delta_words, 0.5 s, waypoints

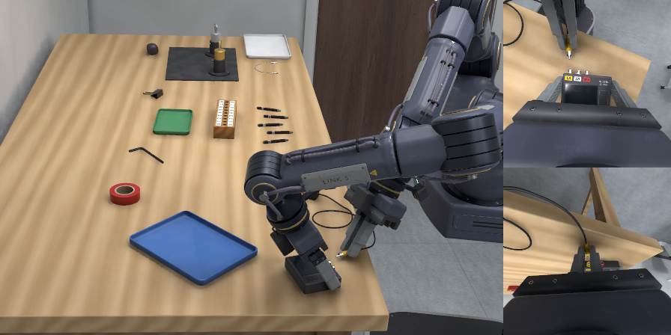R 209 779 1219, -41 89 -22, 48 0 -88, 9. L 148 777 1151, 47 87 17, 34 0 -94, 90. Camera 796, 2 45 89, 100 -3 0

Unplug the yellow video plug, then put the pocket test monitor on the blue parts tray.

R down 1 away 3 ccw 3 close 9 L right 0 close 12
